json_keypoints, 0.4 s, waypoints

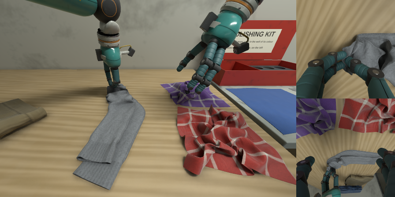R 484 -110 949, -1 48 -88, -100 0 1, 125, tips 0 -72 146, 12 71 146, -12 71 147. L 580 134 878, 22 14 -97, -83 -50 -26, 0, tips 0 6 146, 12 -6 147, -12 -8 147. Base. Head 0 33. Camera 197 0 1055, 84 0 -54, 0 -100 0
{"right": {"points": [484.4, -166.9, 1054.2, 556.2, -109.8, 948.1, 411.0, -109.9, 949.2], "thumb": [0.0, -71.8, 145.8], "index": [11.5, 70.5, 146.4], "middle": [-11.5, 70.5, 146.6]}, "left": {"points": [553.6, 117.1, 993.8, 571.5, 128.5, 875.2, 588.1, 138.5, 880.4], "thumb": [0.0, 6.2, 146.1], "index": [11.5, -6.1, 147.2], "middle": [-11.5, -7.5, 147.1]}, "base": [0.0, 0.0, 0.000], "head": [0.000, 0.576]}

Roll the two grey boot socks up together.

{"right": {"points": [484.5, -167.2, 1053.6, 556.5, -110.1, 947.5, 410.7, -110.2, 948.6], "thumb": [0.0, -72.0, 145.2], "index": [11.5, 71.1, 146.7], "middle": [-11.5, 70.5, 146.7]}, "left": {"points": [521.5, 98.3, 987.3, 551.3, 117.4, 872.2, 567.2, 127.0, 879.6], "thumb": [0.0, -21.8, 128.2], "index": [11.5, 15.4, 135.2], "middle": [-11.5, 14.9, 135.4]}, "base": [-0.3, -0.1, 0.000], "head": [0.011, 0.575]}
